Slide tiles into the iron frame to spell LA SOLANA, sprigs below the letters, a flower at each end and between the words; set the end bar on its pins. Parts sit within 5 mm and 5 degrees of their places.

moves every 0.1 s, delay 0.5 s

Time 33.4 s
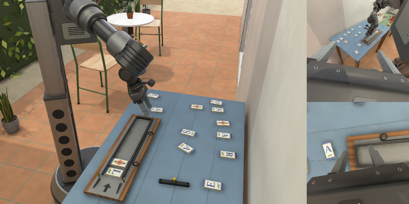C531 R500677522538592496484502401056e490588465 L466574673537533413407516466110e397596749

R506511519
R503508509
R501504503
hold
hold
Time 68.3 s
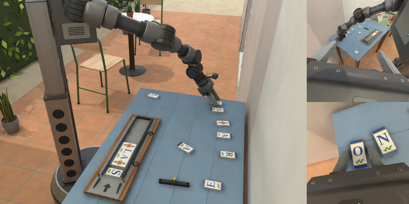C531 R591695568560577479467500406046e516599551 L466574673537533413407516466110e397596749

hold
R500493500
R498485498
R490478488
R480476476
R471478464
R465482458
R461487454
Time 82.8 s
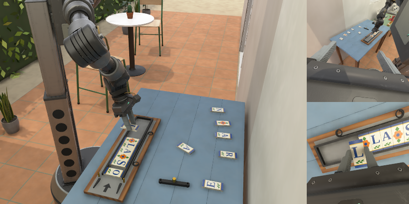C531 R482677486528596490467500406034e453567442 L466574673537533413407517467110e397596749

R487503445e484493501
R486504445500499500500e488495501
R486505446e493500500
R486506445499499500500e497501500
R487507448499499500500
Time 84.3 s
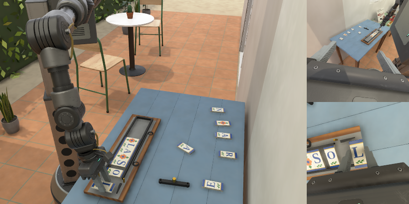C531 R465685413529595492473500404034e433560439 L466574673537533413407516466110e397597749

R500514503e536512502
R500513504
R500508504
R501504505501500500510
R501501508501501500508
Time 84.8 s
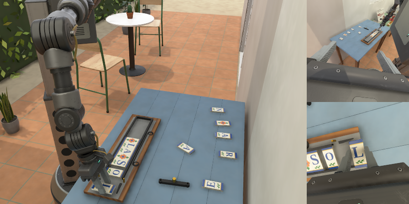C531 R465686412529595491473499404034e436560440 L466574673537533413407517466110e397597749

R503501512500500500500
R506500517e500495500 Le500501500
R507500522e500494499
R507499526e501494500 Le500501500
R508499528e501495499
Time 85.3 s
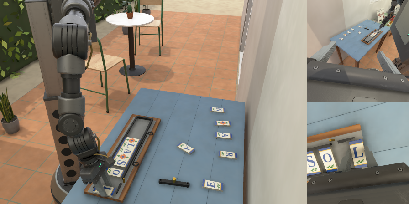C531 R465691415529595492473500404034e446565441 L466574673537533413407517466110e397596749

R508499528e503496500 Le501500500
R508500527
R507501522
R505500515
R503500509
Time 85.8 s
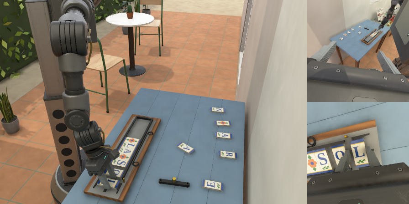C531 R468691425529595491473500404042e446563441 L466574673537533413407517466110e397597749

hold
hold
hold
R500494500
R502487501
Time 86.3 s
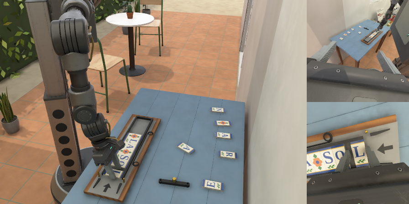C531 R471691435529595491473499404042e447561441 L466574673537533413407516466110e397597749

R512481506
R524480512500500500514
R537482519500500499500
R545486523
R550490525500499498500
R550492526499498497500
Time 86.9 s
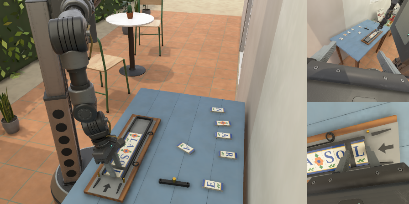C531 R471689436529595491473500404042e445559441 L466574673537533413407516466110e397597749

R550493526499498496500
R551494526499499496500
R551495526499499497500
R551497526499499497500
R551498526499498497500
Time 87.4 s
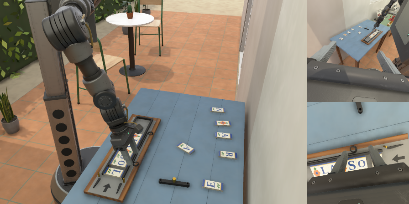C531 R489681445531595491473500404056e445556441 L466574673537533413407516466110e397597749

R551498526499498496500
R551498526499499496500
R550498526499499496500
R551499527499499497500e535519517
R550500526499499497500e536515519
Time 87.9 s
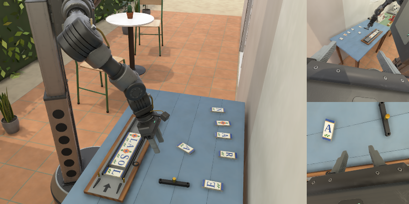C531 R514678459536593491476500403056e454565443 L466574673537533413407517466110e397597749

R552500526499498496500e536516522
R551501526499498496500
R551502527499499496500
R549503526499499496500
R549504526
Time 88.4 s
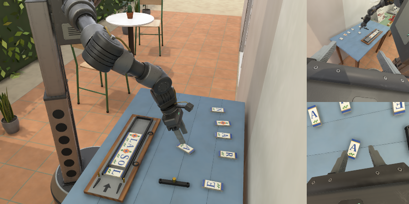C531 R539677472542590491478500402056e469576449 L466574673537533413407517466110e397597749

R549505525500499497500
R545507524500499497500
R538508520
R526509514
R514509508
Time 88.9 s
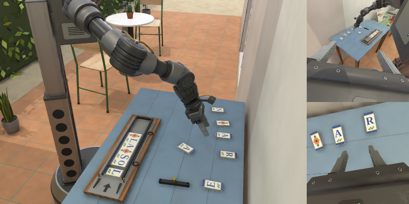C531 R565678485548587491481500402056e487584462 L466574673537533413407517466110e397597749

R505506503
hold
R500500499
hold
hold
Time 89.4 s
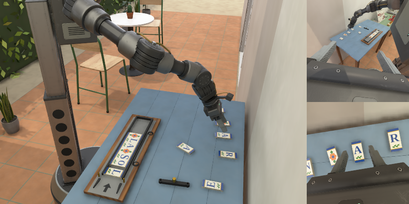C531 R585682496551586491482501402056e500592478 L466574673537533413407516466110e397597749

R500509500
R499518500499500500500
R499524500
R500523500499500500494
R499519499
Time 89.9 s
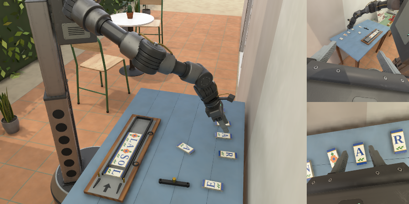C531 R587684497551586491482501402056e501593480 L466574673537533413407517466110e397597749

R499512500
R499505500
hold
R500500500
R500500500500500500470
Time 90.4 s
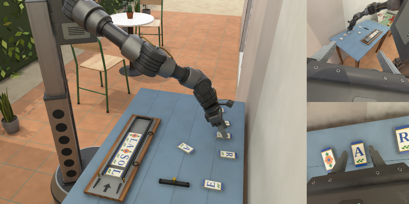C531 R586692497551586490482499402056e502598484 L466574673537533413407516466110e397597749

hold
hold
hold
hold
hold
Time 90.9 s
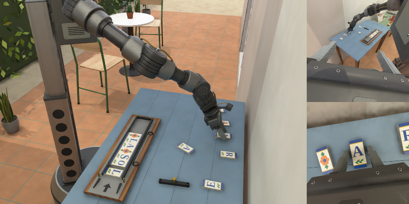C531 R586695497551586490482499402050e502600486 L466574673537533413407517466110e397597749

R500493500
R498485499
R489477492
R477474484
R465476476e474476457
R457481471501500500500e468476456
R452486467501501500500
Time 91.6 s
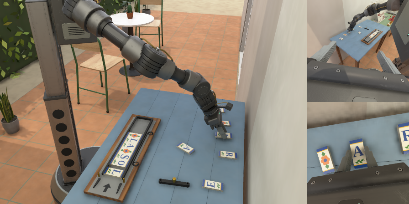C531 R586693497551586490482499402034e502599486 L466574673537533413407516466110e397597749

R451489467
R450491467500501500500
R450492467500501500500
R451494467
R451495466500501500500
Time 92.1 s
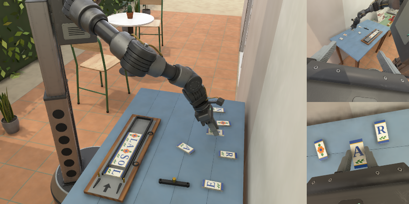C531 R572683487551585490481499402034e493589469 L466574673537533413407516467110e397597749

R451496467500502500500
R450497467
R451498468
R451498467500501500500
R451498467
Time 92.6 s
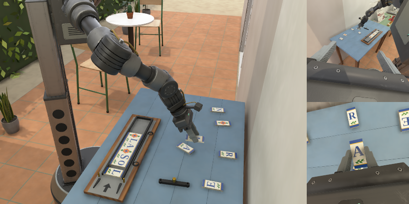C531 R547678470551585489480500402034e473579452 L466574673537533413407516467110e397597749

R451499467500501500500
R450501467501501500500
R451501467501502500500e481484496
R450502466e482487497
R452502467500501500500e487492498
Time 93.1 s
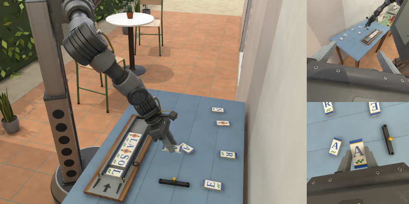C531 R523677453551585488477499403034e456567443 L466574673537533413407516467110e397597749

R450503467499501500500e493495499
R451505467499502500500
R451507467
R453508468
R456510470
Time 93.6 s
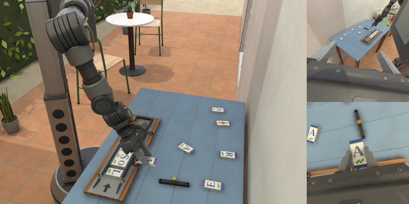C531 R498677436550585487475500403034e446558441 L466574673537533413407516467110e397597749

R462512474500501500500
R473513482
R485512490
R493508496e502513502
Re499504500
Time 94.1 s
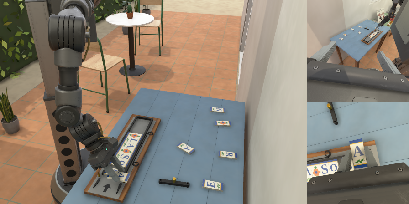C531 R474680420550585486473500404034e445559441 L466574673537533413407516466110e397597749

hold
hold
hold
R500505501
R500510502500499501500
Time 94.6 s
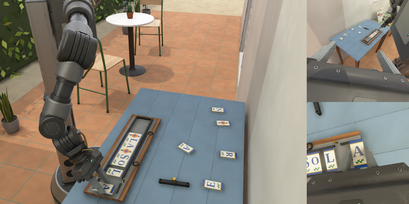C531 R465686413550585486473500404034e449571442 L466574673537533413407517466110e397597749

R500512503
R500510502
R500507503
R501504504499500500510
R502501508499500500508
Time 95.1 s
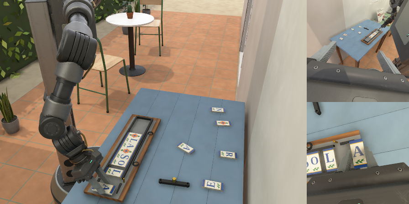C531 R464687413550585486473500404034e449572442 L466574673537533413407517466110e398597749

R504501512
R506500518
R507499522
R507499525
R508499528
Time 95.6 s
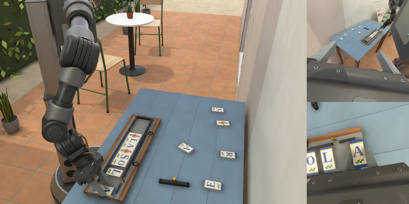C531 R465690415550586485473499404034e450576443 L466574673537533413407517466110e398597749

R508500529
R508500527501500500500
R507500522
R505500516
hold
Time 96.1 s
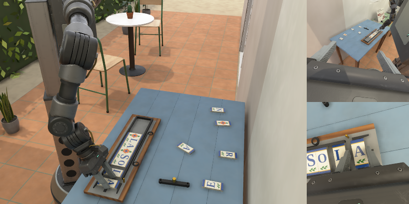C531 R468690425549586485473499404042e450572442 L466574673537533413407516466110e398597749

R501500503
hold
hold
R500493501
R502486503
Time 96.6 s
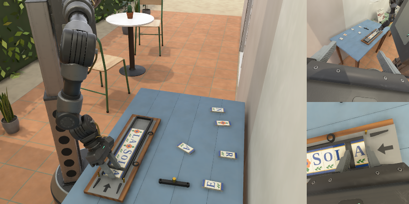C531 R471690436549586485473499404042e450570442 L466574673537533413407516466110e398597749

R512481512
R524481522500500500514
R534483532
R540487538500499500500
R544491540
R545493540500498500500
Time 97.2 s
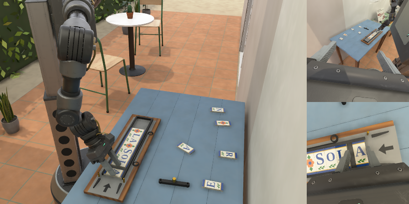C531 R471687437549586486473499404042e449567441 L466574673537533413407516466110e398597749

R544494541
R544494542500498500500
R544495541
R545496541501498500500
R543497541
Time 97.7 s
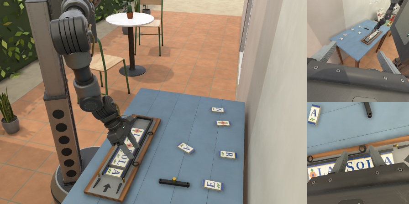C531 R490680454550586486474499403056e447561441 L466574673537533413407516466110e398597749

R543498541500498500500
R544498541
R545498541500499500500
R544498541500499500500
R543499541500498500500
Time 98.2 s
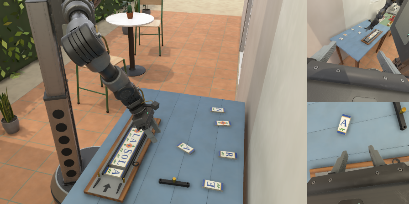C531 R511678475550586488477500403056e455568443 L466574673537533413407517466110e398597749

R543500541500498500500
R544500541500498500500
R543500541e541516536
R544500542500499500500e541513539
R544501542500498500500
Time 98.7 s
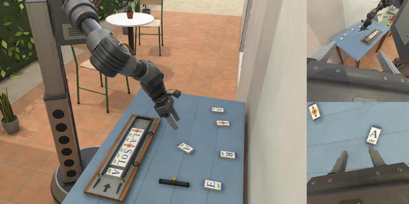C531 R533677496551586489479500402056e472581451 L466574673537533413407516466110e398597749

R544502541
R543502541500498500500
R543503540
R543503541500499499500
R542505540500499499500
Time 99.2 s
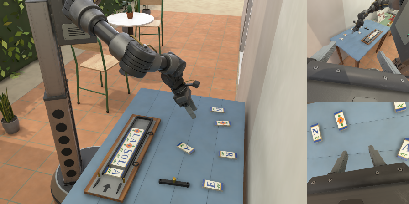C531 R555677516551586491482500402056e492590468 L466574673537533413407517466110e398597749

R540507538
R535508532
R524510523
R514509513
R506506505
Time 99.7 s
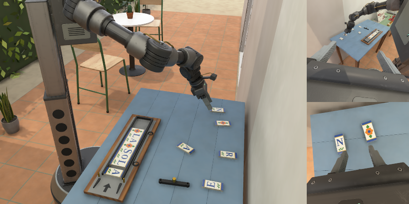C531 R577679537551586492485500401056e507596491 L466574673537533413407517466110e398597749

hold
hold
hold
hold
R500509500500499500500
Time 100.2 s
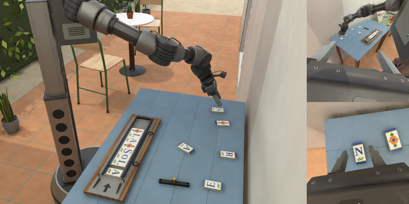C531 R590683550551586492485500401056e514599511 L466574674537533413407516466110e398597749

R500518500
R499524500
R500524500500500500494
R500519500
R500511500
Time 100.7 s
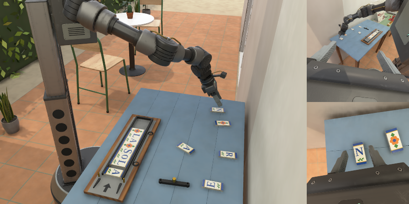C531 R590684550552585493485500401056e514599512 L466574673537533413407516466110e398597749

R499505499
R499502500
hold
R500500500500500500470
hold
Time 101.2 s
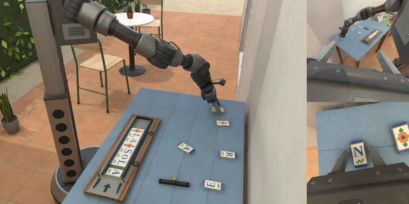C531 R590694550551586493486500401050e513604517 L466574673537533413407516466110e398597749

hold
hold
hold
hold
R500493500
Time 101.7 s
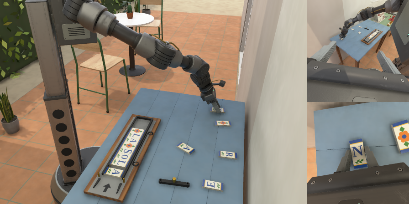C531 R590695550551586493486500401035e513605517 L466574673537533413407516466110e398597749

R498485498
R490478490
R480476478
R470478467
R464482460
R460487457500501501500e479486447
R460489457e477485450
R459491457500502501500
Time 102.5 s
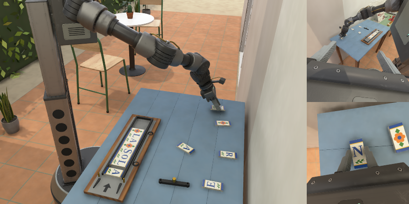C531 R588690549552585493486500401034e513602512 L466574674537533413407516466110e398597749

R458493456
R458494455
R458495455500501500500
R458496455500502500500
R459497456
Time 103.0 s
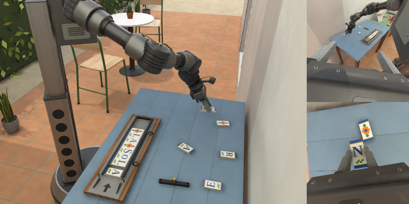C531 R572681530552585492485500401034e504596486 L466574673537533413407517467110e398597749

R459497456500502500500
R459496457
R459497457500501500500
R459498457500501500500
R459499457500501500500
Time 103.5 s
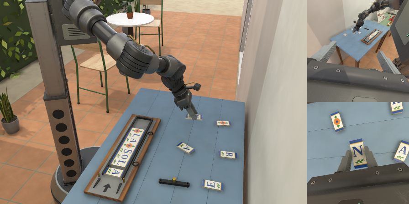C531 R551678508551586491483500401034e488589464 L466574673537533413407517467110e398597749

R460498456500502500500
R459499456
R459499457500502500500
R459500457
R460500457500501500500
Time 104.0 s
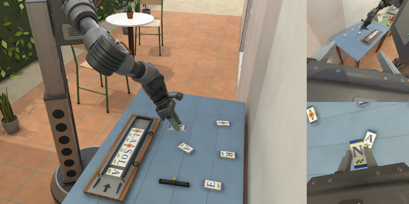C531 R531677486551586490480500402034e467578448 L466574673537533413407516467110e398597749

R460501456500501500500
R459501456500502500500e482483497
R459502457
R459502457
R458504456500501500500
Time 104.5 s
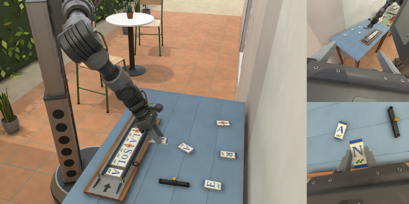C531 R511676464550586488478500403034e452564442 L466574673537533413407516467110e398597749

R460504457500502500500
R460506457
R461507457499501500500
R463509460499501500500
R468511467
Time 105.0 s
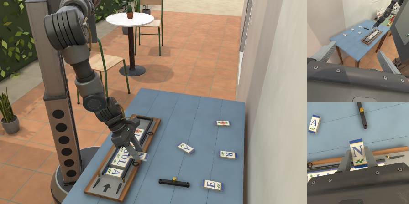C531 R490677442550586487476500403034e444556441 L466574673537533413407517466110e398597749

R477512477
R487511487
R495507494
hold
hold
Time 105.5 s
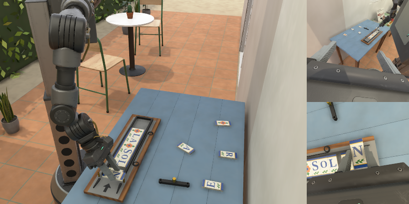C531 R471680420550586486474500404034e446560441 L466574673537533413407516466110e398597749

hold
hold
R500507500501501500500
R500514501
R500516502
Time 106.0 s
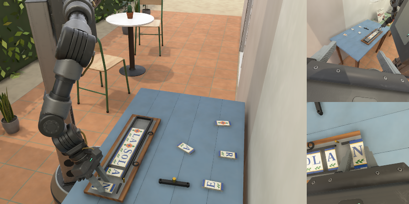C531 R464684413550586486473499404034e449569442 L466574673537533413407516466110e398597749

R500512501
R500507502
R501504504500500499510
R502501508500500499508e496497499
R503501513500500500500e498493499
R505499517e500490499
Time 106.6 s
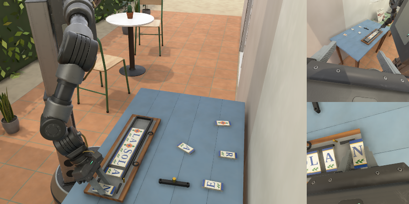C531 R465688414550586486473500404034e450574442 L466574673537533413407516466110e398597749

R508500522e499491499
R508499525e500491498
R508499528
R510499529
R507500527
